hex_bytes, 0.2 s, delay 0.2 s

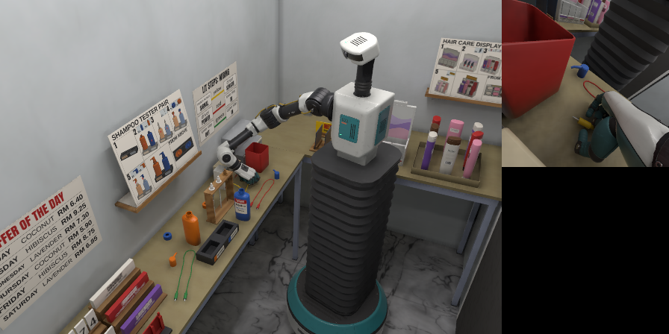R -55 1267 1704, 5 98 19, 97 0 -23, 14, tips 17 26 106, 17 67 108, 6 43 74, -10 40 66, -22 39 59. Base. Camera 1264, -2 57 82, 100 4 0

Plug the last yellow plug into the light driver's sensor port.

7FB8007FE7F87FF81DEB37F78337FB8027B87FE800800800800800800800800800800800800
